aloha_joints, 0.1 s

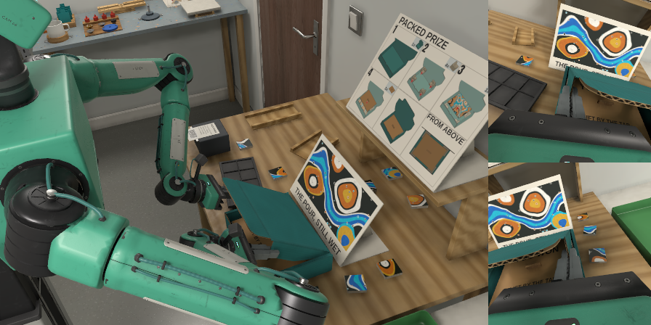R joints 66 29 -123 123 -15 -97 122, 486 -102 136, 91 1 -42, -2 -100 -7, 2. L joints 69 31 -127 124 -14 -98 125, 482 138 134, 90 4 -43, 7 -100 6, 2. Torso joints 790. Base. Camera 231 -825 1020, 21 76 -62, 94 -33 -7
[1.196, 0.549, -2.216, 2.171, -0.239, -1.710, 2.187, 0.02, 1.153, 0.501, -2.152, 2.138, -0.260, -1.691, 2.127, 0.02, 0.790, 0.000, 0.000, 0.000]

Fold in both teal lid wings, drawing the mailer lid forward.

[1.186, 0.554, -2.197, 2.174, -0.236, -1.699, 2.164, 0.38, 1.156, 0.496, -2.150, 2.136, -0.245, -1.685, 2.115, 0.00, 0.790, 0.000, 0.000, 0.000]
